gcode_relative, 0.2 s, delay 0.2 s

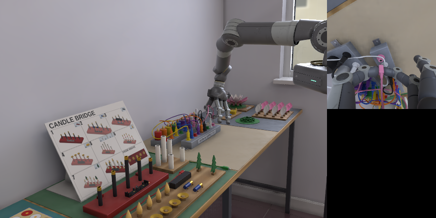R 359 -575 81, 24 17 -96, -43 90 5, 5, tips 0 -17 158, 30 95 176, 0 12 159, -30 94 176. Base. Camera 798 1182 570, -9 -97 -23, -99 10 -4

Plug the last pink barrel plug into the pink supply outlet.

G91 G1 X0.1 Y0.3 Z-5.0 A0.2 B0.6 C0.0 S0.0
